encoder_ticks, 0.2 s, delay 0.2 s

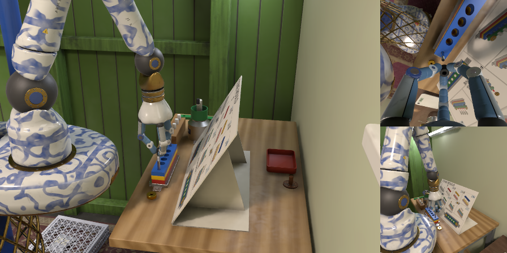R joints -37 15 -3 141 -4 21 37, 314 162 123, 7 0 -100, 100 2 7, 14, tips 0 -13 146, 13 8 146, -15 8 146. Torso joints 577. Base. Camera 572 -839 669, -15 89 -42, 99 17 0
1623,2215,2013,3653,2001,2288,2470,14,0,-13,146,13,8,146,-15,8,146,577,0,0,2048

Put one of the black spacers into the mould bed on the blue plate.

1619,2218,2014,3653,2002,2286,2476,0,0,-3,141,0,0,139,-3,2,139,577,0,0,2048
